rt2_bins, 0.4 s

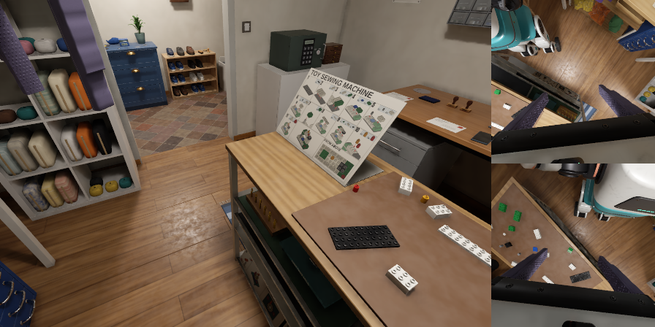R 290 -200 1261, 0 0 -100, 0 100 0, 128. L 331 377 1275, 0 0 -100, 0 100 0, 128. Base. Head 24 37. Camera 149 35 1381, 74 32 -60, 40 -92 0

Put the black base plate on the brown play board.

0 128 128 128 128 128 128 0 128 128 128 128 128 128 0 206 126 112 128 128
